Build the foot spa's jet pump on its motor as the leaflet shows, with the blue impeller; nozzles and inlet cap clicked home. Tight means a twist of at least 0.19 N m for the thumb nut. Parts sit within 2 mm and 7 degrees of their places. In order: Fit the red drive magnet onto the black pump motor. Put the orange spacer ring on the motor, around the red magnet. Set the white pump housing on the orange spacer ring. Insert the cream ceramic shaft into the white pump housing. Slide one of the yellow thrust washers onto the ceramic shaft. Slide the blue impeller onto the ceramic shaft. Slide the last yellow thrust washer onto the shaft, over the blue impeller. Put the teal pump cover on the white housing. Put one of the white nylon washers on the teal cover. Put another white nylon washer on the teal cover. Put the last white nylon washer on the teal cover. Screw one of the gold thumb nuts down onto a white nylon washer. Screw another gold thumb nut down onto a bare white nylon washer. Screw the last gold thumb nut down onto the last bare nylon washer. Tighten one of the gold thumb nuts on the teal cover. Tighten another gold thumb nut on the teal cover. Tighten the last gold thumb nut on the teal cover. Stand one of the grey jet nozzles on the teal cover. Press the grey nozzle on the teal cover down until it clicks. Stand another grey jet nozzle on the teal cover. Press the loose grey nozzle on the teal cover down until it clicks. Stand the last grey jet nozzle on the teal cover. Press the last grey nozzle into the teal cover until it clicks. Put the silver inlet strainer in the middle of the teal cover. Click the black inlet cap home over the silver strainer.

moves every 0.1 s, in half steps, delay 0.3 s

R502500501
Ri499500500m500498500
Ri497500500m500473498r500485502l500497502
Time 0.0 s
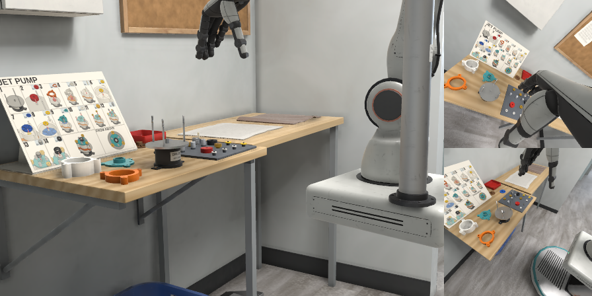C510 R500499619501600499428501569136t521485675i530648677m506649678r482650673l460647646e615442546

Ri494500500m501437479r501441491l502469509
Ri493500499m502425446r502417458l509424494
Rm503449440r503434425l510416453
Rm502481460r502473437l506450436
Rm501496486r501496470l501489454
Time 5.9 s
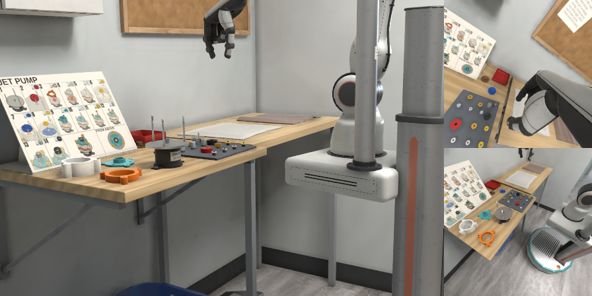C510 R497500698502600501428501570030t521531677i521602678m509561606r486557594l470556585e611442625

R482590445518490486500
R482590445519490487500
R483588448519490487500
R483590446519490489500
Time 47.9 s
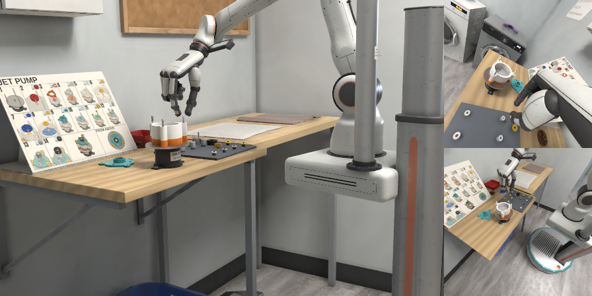C510 R469544670497600496421496439006t521546676i522585678m509562605r486557594l470555584e575444647

R516520565502514501500t499492503i498511503m500500502r500500503l500500502
R515518562502514501500t499494502r500500502
R515518562502514501500m500500502
R515518562499512502500t500498500
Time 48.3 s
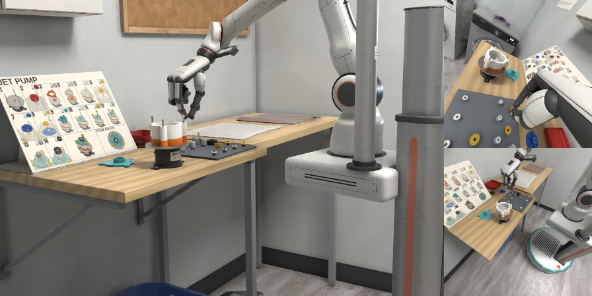C510 R471549684497600496415495447000t522554675i524576676m509562603r486557592l470555583e573445652

R515516562501512503500
R514518560502512501500
R514518555502512501500
R514520551502512501500
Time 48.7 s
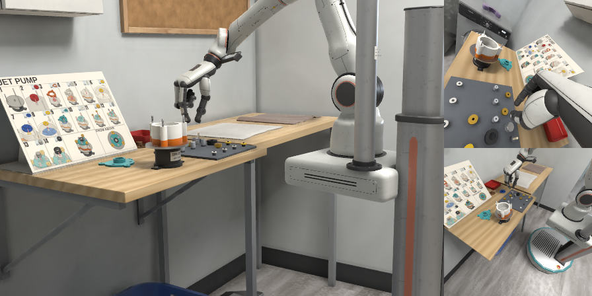C510 R474553698495600496411494456004t521548677i522585678m509562605r486557594l470556584e572447657

R509518537502508501500
R505518522502504501500
R506514511502504501500
R506508507
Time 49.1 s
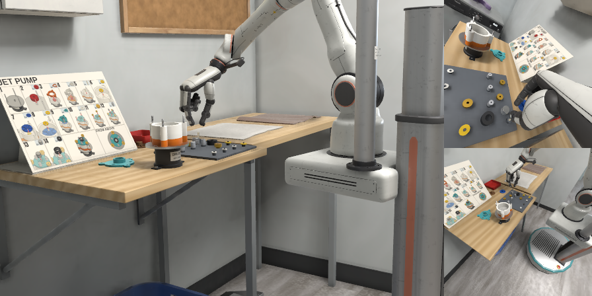C510 R476558710494600497407494464005t521547676i522585678m509562605r486557594l470556584e570449662

R504504502
hold
hold
hold
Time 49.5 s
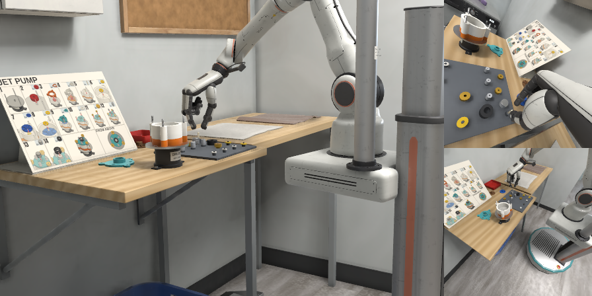C510 R477561713494600497406493466005t521547676i522585678m509562605r486557594l470556584e570450663

hold
hold
R501498498
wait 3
R503512499
R503526499
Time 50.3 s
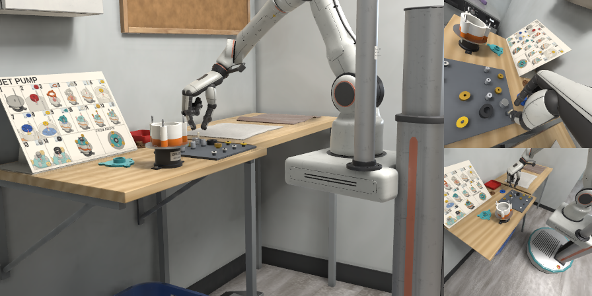C510 R477561713494600497406494466005t521547676i522585678m509562605r486557594l470556584e570449663

R503530499
R502520501
R503508499
hold
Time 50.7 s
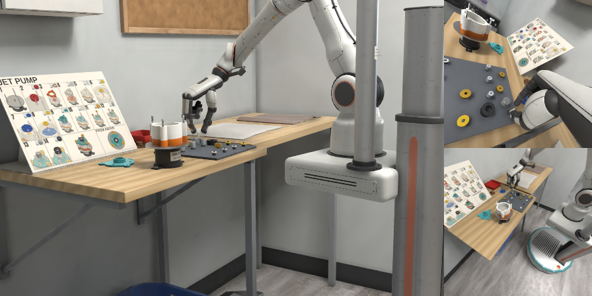C510 R477566713494600497406494466005t521547676i522585678m509562605r486557594l470556584e569451665

hold
hold
Rt500503500i500498500
Rt500505500i500495500
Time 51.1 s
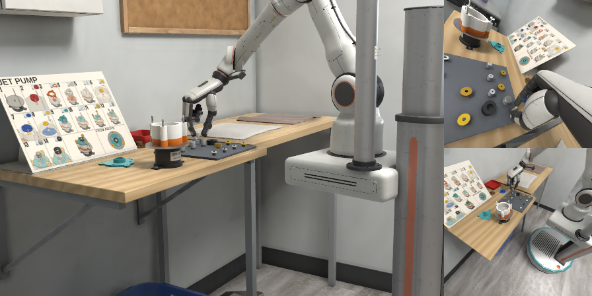C510 R477567713494600497406493466005t521548676i522585678m509562605r486557594l470556584e568451665

Rt500505500i501495500
Rt500504500i501495500
Rt500504500i501495500
Rt500504500i500495500
Rt500501499i500498499
Rt501504498i501495498m500500498r500500498l500500498
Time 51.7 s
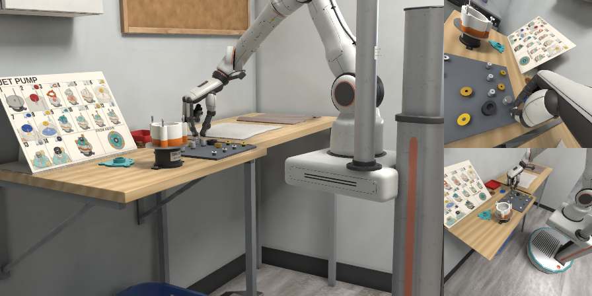C510 R477567713494600497406494466000t521553677i523579678m509562605r486557594l470556584e568451665

Rt501506498i501494498m500499495r500500496l501500496
Rr500500496l501501496
Rm500500495r500500496l501501496
Rm500500495r500500496l501501497
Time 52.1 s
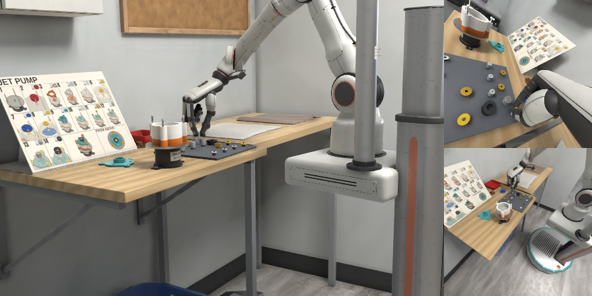C510 R477567713494600497406494466000t522554676i523577678m509562604r486557592l470556583e568451665

Rm500500496r500501496l500501497
Rm500500496r500501496l500501497
Rm500500496r500501496l500501497
hold
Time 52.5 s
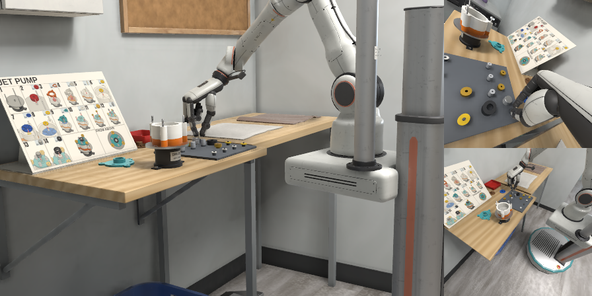C510 R477567713494600497406493466000t522554676i523577678m509562597r486557587l470557578e568451665

R502496501m500501497r499502498
R502484501
R500466496
R497448474500494500500
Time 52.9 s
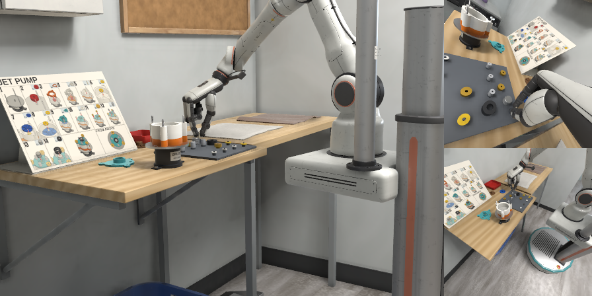C510 R477567713494600497406493466000t522554676i523577678m509562593r486558583l470558575e568451665

R492436450500488500500
R486446425500480500500
R483458404498474499500
R482468397498474499500
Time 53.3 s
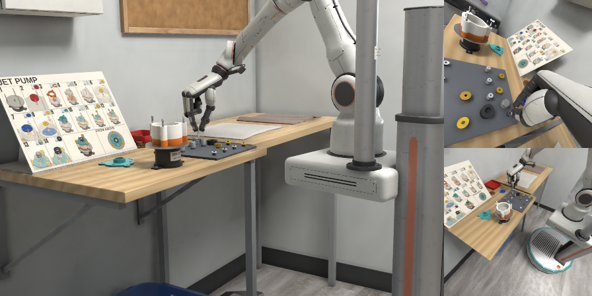C510 R476559709494600497407493463000t522554676i523577678m509563591r486559582l469558575e571448660

R481466394498474499500
R482466397498472499500
R482466397498472499500
R482466397498472499500
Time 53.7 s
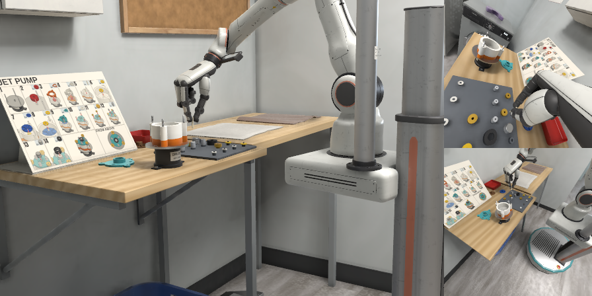C510 R472550689494600497416494447000t522554676i523577678m509563591r486559582l469558574e573445652

R482466397497474501500
R480466396497472501500
R482466397497472501500
R480466396498474499500
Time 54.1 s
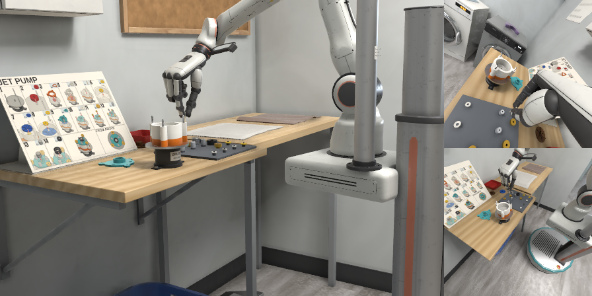C510 R468543666496600497429495430000t522554676i523577678m509563591r486559582l469558574e574444646

R482466397496474498500
R483472399496474500500
R484484406497476501500
R490508440497484501500
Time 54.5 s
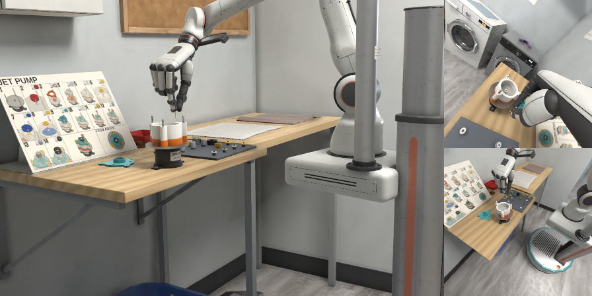C510 R463535643497600496445495417000t522554676i523577678m509563591r486559582l469558574e571444642

R497528474
R501524498497498501500
R502510501
hold
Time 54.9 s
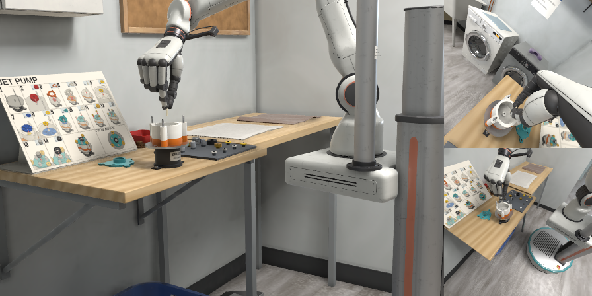C510 R460535627498600495458495410000t522554676i523577678m509563591r486559582l469558574e567445640

hold
hold
hold
hold
